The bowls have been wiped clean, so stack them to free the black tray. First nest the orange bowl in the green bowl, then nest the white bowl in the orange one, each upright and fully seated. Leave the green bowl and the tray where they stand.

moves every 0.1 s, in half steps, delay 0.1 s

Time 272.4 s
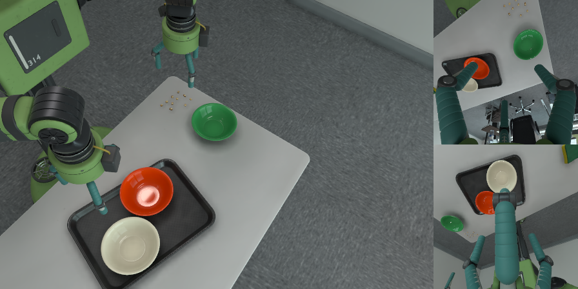C558 R452661318500600500444500417102e383616320 L489667401500600500556500583102e488623470

hold
L500508496498498501500
L499522489496494505492
L500546479491486509500
L499568469485476515479
L500590457478464523500
L496610446469452532478
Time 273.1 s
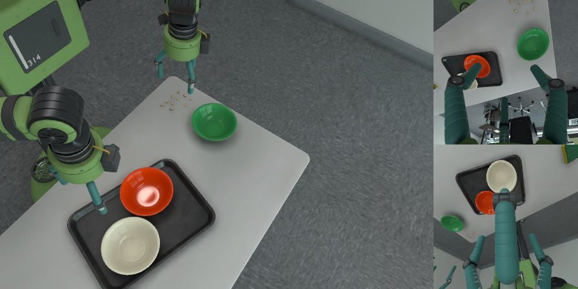C558 R452661318500600500444500417102e383616319 L489673398496600496550506586084e489626470

L495620439466442543500e522582525
L494624437464436553478e519590524
L492624438467434558500
L492626438470436563482
L491626439474440566500
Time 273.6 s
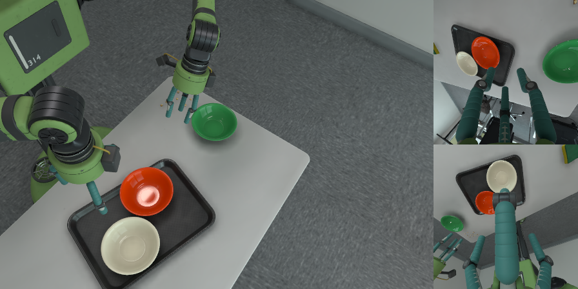C558 R452661318500600500444500417102e383616319 L488697386474591469508534594046e494643473

L491626439477446564500
L489616445482456557500
L487602450486466546500
L487582462491478530500
L489560474493488517500e492544481
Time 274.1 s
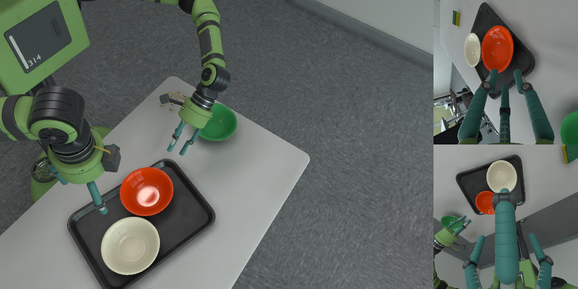C558 R452661318500600500444500417102e383616320 L485721375454569444460540583034e494665472

L492538484e495522487
Le498510492
hold
hold
hold
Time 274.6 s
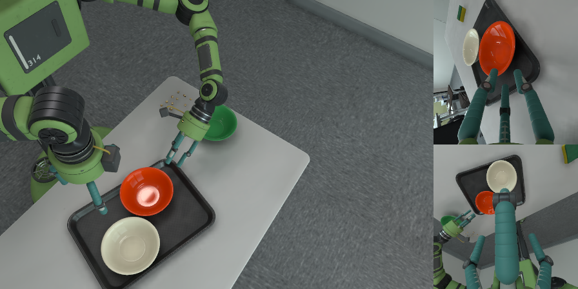C558 R452661318500600500444500417102e383616320 L484729371452564440452539579034e493672469

L494512492
L487526484
L479540473
L474546464
L474540464
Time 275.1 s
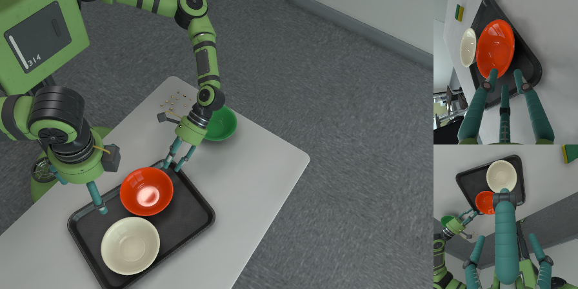C558 R452661318500600500444500417102e383616320 L481734368452564440452539579034e492674467

L478532471
L486518482502498499500
hold
hold
L500500500500500500466
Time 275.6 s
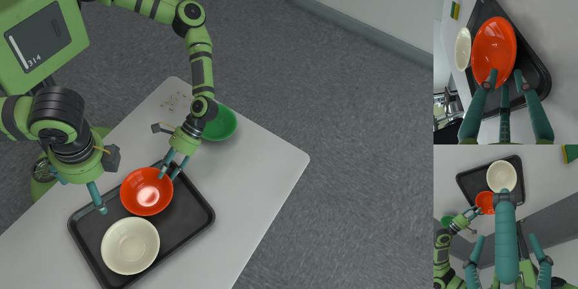C558 R452661318500600500444500417102e383616320 L478739364453565440452538579034e491677462

L500500500
hold
hold
hold
hold
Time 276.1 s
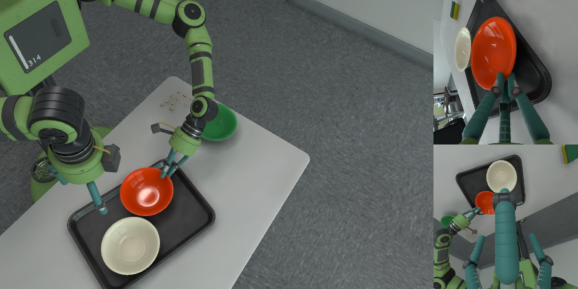C558 R452661318500600500444500417102e383616320 L478739364453565440452538579008e491677462

L500482500
L501462502
L508430511500498500500
L518410526502496499500e517438541
L537404557502490499500e515436571
L556414588502488499500e507442596
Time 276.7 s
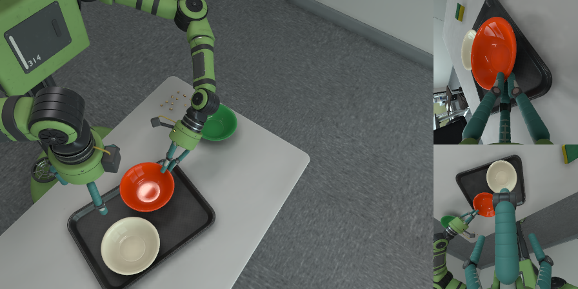C558 R452661318500600500444500417102e383616320 L479730365454565440451538579008e492672465

L569440615503484501500e497456615
L580460630502482499500
L583482637504480500500
L586490638504478498500
L586498638505478497500
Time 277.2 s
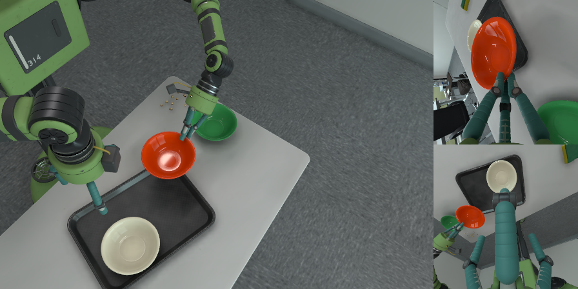C558 R452661318500600500444500417102e383616319 L493718387462567436443537573008e492662487

L587502640505478497500
L586506638504480498500e464488578
L585512636504482498500
L576518623502486499500
L565524606502488499500
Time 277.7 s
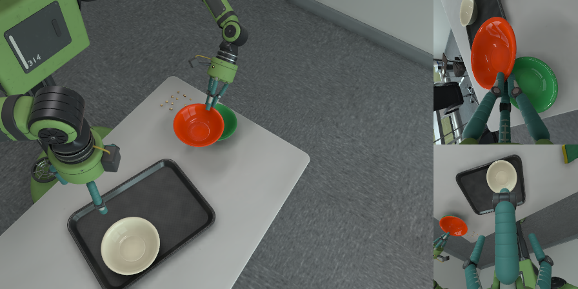C558 R452661318500600500444500417102e383616319 L511718415472569433433536565008e484660506

L547528577
L532528553502496499500
L517520527
hold
hold
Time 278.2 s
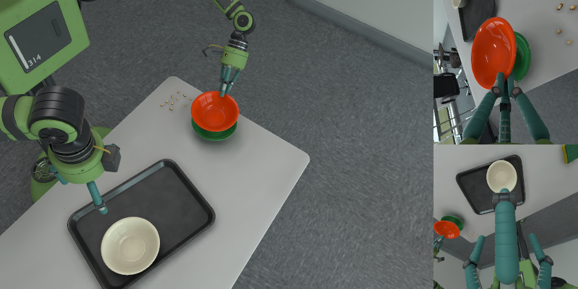C558 R452661318500600500444500417102e383616319 L521723431476570433430536562008e482661510

hold
L500514500
L500530500
L502548499
L502554499499500498500
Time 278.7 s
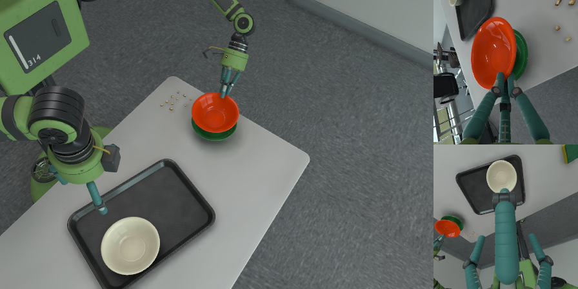C558 R452661318500600500444500417102e383616320 L521726432476570433430535562008e482662510

L500548500
L500538500
hold
L500510500
hold
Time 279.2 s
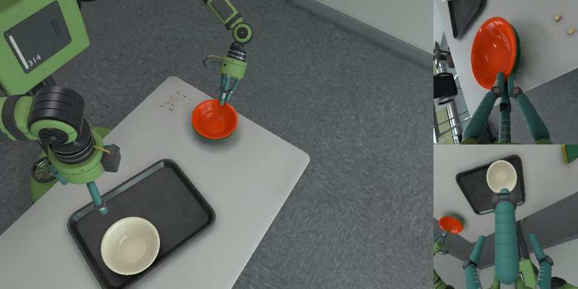C558 R452661318500600500444500417102e383616319 L521735432477570433431536562008e483666508

hold
L500502500500500500537
hold
hold
hold
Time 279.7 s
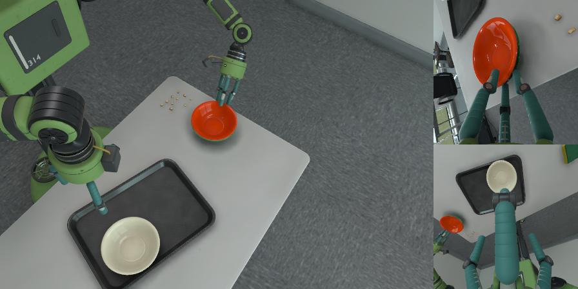C558 R452661318500600500444500417102e383616319 L521735432477571433431536562045e483666507

hold
hold
L502508508500500500489
L505518513
L504526516
L503528510
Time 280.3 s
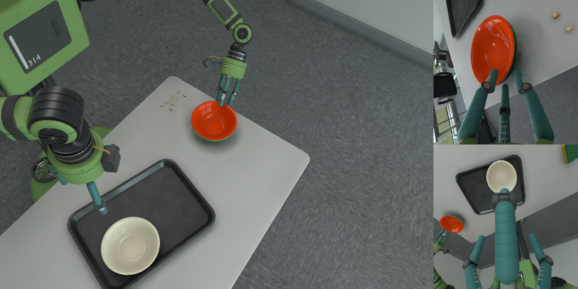C558 R452661318500600500444500417102e383616319 L522736433477570433430536562034e483666507

L501520506
hold
hold
hold
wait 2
L504484507
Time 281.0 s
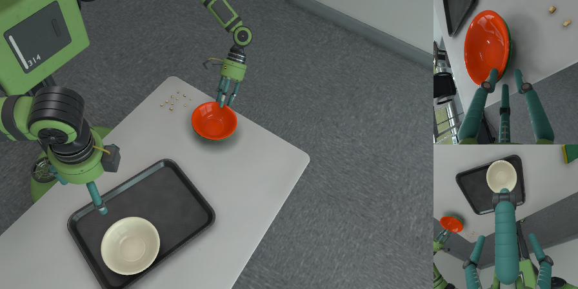C558 R452661318500600500444500417102e383616319 L522739434477570433431536562034e483668507

L505466513
L505438513e492468523
L497420504e493462522
L486416473500502500500
L471426436499504503500
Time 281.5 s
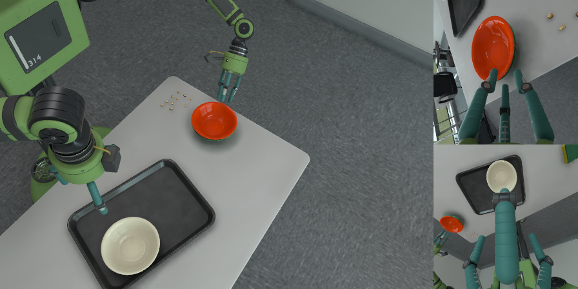C558 R452661318500600500444500417102e383616320 L523732436477571433430536562034e482664510

L456446399499506503500
L446464372498508501500
L439478358498510501500
L436486353496512502500e540502422
L436492353496514502500
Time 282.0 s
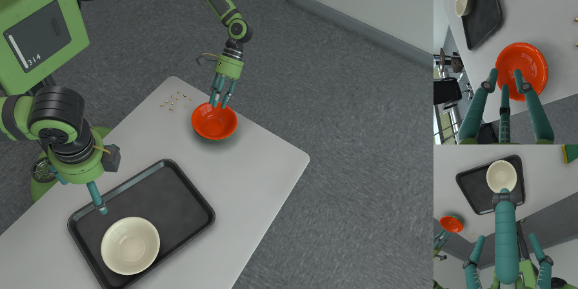C558 R452661318500600500444500417102e383616319 L514721416474570434433536565034e485661505

L436496353496514502500
L436498353496514502500
L435500351496512502500
L433500352495512503500e522510378
L435500351495512503500
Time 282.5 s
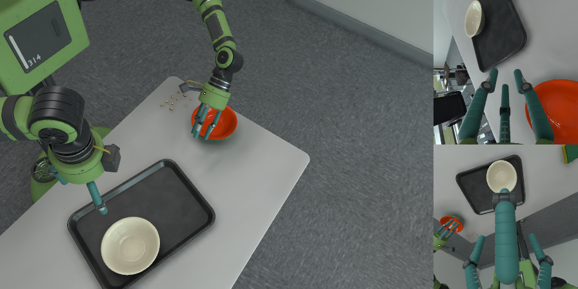C558 R452661318500600500444500417102e383616319 L501720386466568435439536570034e492663485

L435502351496512502500
L436508353496512502500
L434518354496512502500
L437526359496510502500e466528362
L443534374496508500500e458530373
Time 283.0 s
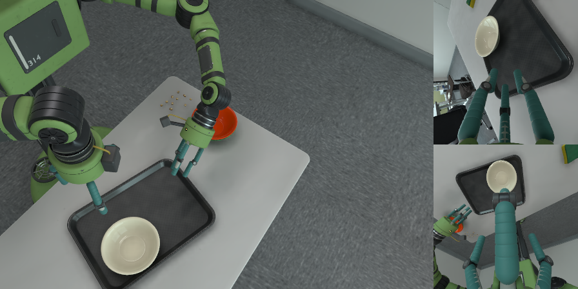C558 R452661318500600500444500417102e383616320 L487721355459566437445537575034e493667457

L452542396
L464540424497502499500
L477534449
L490522472
hold
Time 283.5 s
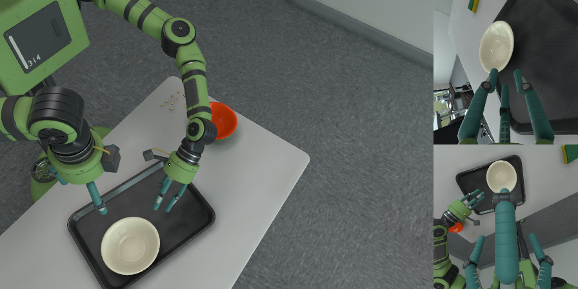C558 R452661318500600500444500417102e383616320 L478728335456564438448538576034e484673435

L498504496
hold
hold
hold
L494512492
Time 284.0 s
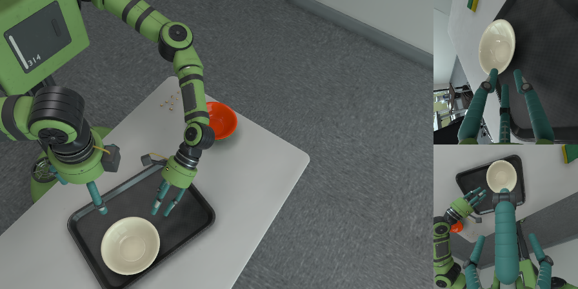C558 R452661318500600500444500417102e383616319 L477730333456564437448538576034e483674433

L486524482
L476538472500502500500
L471544463
L472540465
L478532471
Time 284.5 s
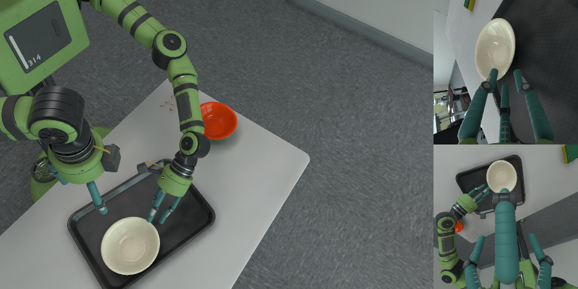C558 R452661318500600500444500417102e383616320 L473735328455564438448538577034e479677429

L488518481
hold
hold
L500500500500500500466
hold
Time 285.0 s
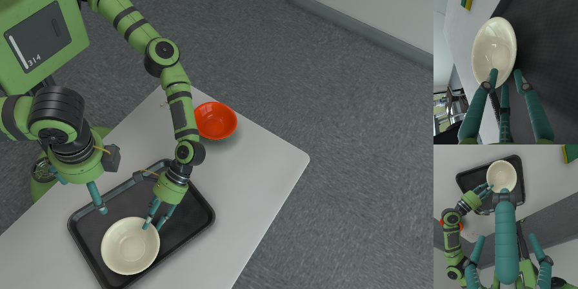C558 R452661318500600500444500417102e383616320 L471739325455564438448538577034e474680423

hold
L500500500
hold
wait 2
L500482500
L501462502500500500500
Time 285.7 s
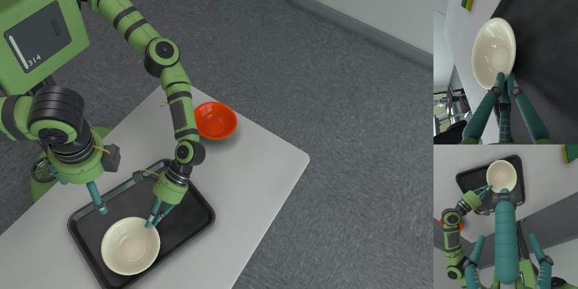C558 R452661318500600500444500417102e383616319 L471738325455564438448538577008e474680424

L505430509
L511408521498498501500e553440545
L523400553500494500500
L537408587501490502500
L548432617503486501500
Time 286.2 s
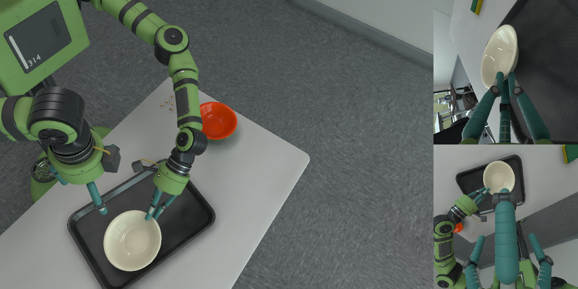C558 R452661318500600500444500417102e383616319 L473725328457564437447539576011e482671430

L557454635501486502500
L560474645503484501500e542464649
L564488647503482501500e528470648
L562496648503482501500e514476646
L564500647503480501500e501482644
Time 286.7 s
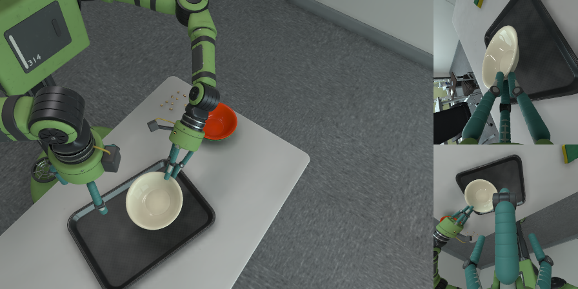C558 R452661318500600500444500417102e383616319 L484716355464566434439538570011e494661460

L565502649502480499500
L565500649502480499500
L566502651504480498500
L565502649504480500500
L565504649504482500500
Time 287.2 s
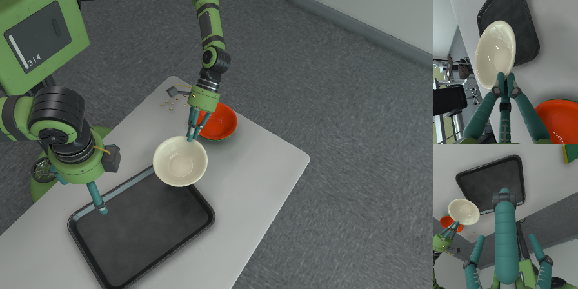C558 R452661318500600500444500417102e383616319 L498715385475567430430537561007e492658489

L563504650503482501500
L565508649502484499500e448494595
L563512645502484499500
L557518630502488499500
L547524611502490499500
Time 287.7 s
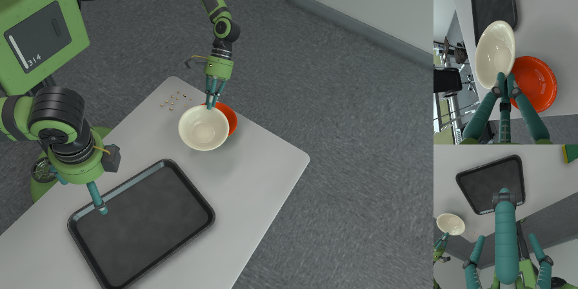C558 R452661318500600500444500417102e383616319 L512717418485568429422536551007e480658514

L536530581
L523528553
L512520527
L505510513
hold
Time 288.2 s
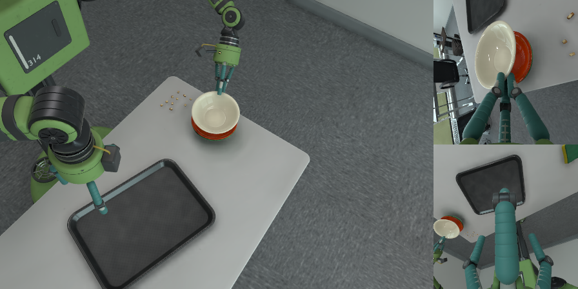C558 R452661318500600500444500417102e383616319 L518722432487569429421536549007e477659517

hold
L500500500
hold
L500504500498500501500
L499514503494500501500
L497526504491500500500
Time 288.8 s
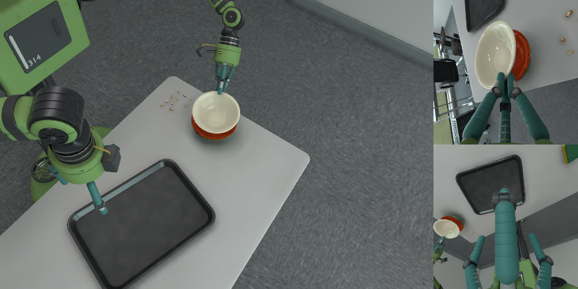C558 R452661318500600500444500417102e383616320 L518722432487569429421536549007e477659517

L498538505487500500500
L499542503487500500500
L499540503489498501500
L500534500
L498528501498500501500
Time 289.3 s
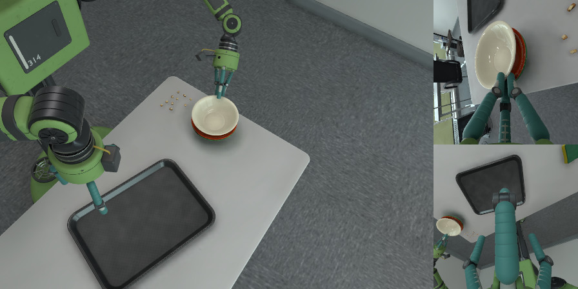C558 R452661318500600500444500417102e383616319 L518729433487563424420539546007e477662516

L500520500
hold
L500504500
hold
hold
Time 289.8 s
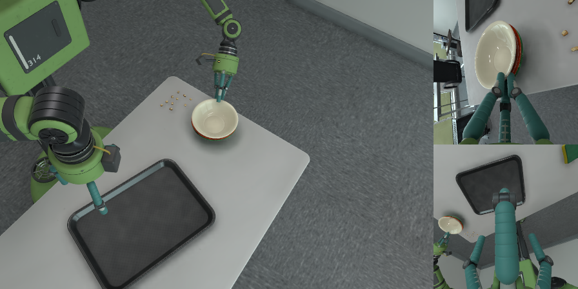C558 R452661318500600500444500417102e383616319 L518733433487563423420539546007e478663515

L498500501500500500539
hold
L500500500
hold
hold
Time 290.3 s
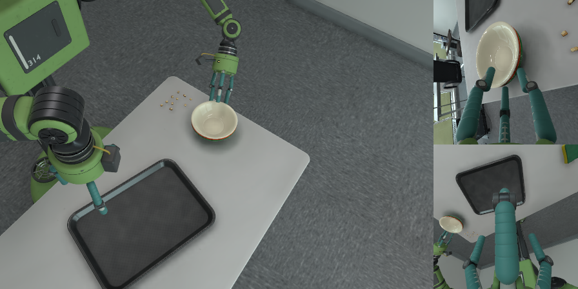C558 R452661318500600500444500417102e383616319 L518733433487563423420539546046e478663515

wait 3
L500486509
L503468519
L506440533
L507418544500500500529
L510394553
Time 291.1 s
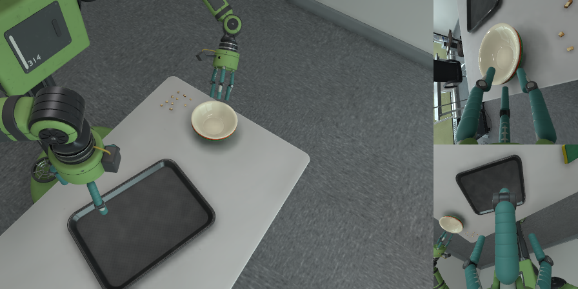C558 R452661318500600500444500417102e383616319 L518729435487563423420539546046e476662517

L510380558500500500540
L509384556500500500538
L507396548500500500519
L505420536
L504442525
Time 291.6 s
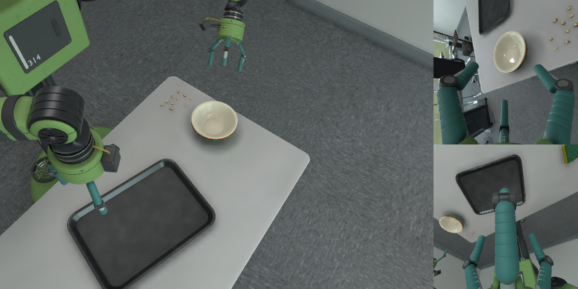C558 R452661318500600500444500417102e383616319 L520707446487563423420539545102e469656525

L503466514
hold
hold
hold
hold
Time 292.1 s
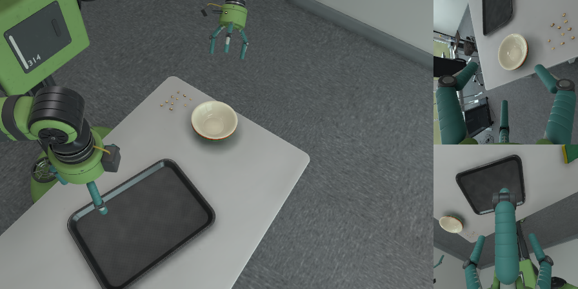C558 R452661318500600500444500417102e383616320 L521699450487563423420539546102e467655527

hold
hold
hold
hold
hold
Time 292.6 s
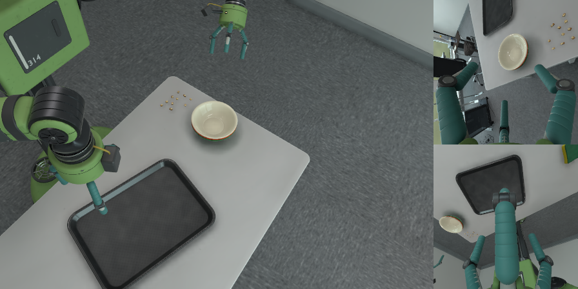C558 R452661318500600500444500417102e383616320 L521699450487563423420539546102e467655527

hold
hold
hold
hold
hold
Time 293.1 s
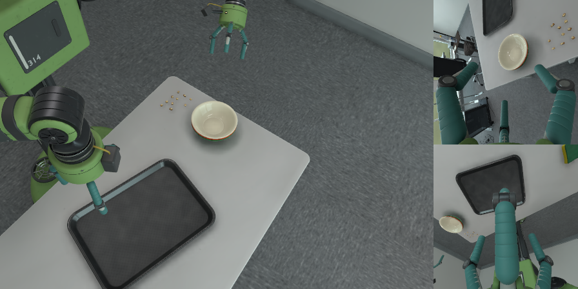C558 R452661318500600500444500417102e383616320 L521699450487563423420539546102e467655527

done
